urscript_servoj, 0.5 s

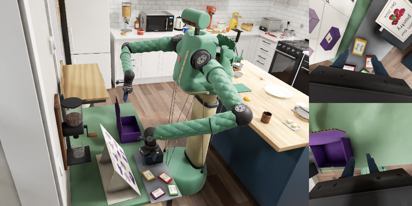R joints 68 46 -92 128 55 -72 86, 591 -76 181, 22 20 -96, 0 -98 -21, 35. L joints 41 83 -64 109 77 -69 -45, 590 598 127, 1 -1 -100, -95 -31 0, 67. Torso joints 839. Base. Camera 970 1633 1194, -30 -81 -51, -95 32 6
servoj([1.1918, 0.8108, -1.6098, 2.2330, 0.9628, -1.2573, 1.5090]) # right
rq_move(174) # right
servoj([0.7096, 1.4434, -1.1234, 1.8949, 1.3352, -1.2034, -0.7899]) # left
rq_move(99) # left
set_torso([0.839])
set_base([0.000, 0.000, 0.0000])

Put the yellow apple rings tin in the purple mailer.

servoj([0.7045, 1.4449, -1.1253, 1.8736, 1.3345, -1.1984, -0.8574]) # left
rq_move(95) # left
set_base([0.000, 0.000, -0.0003])
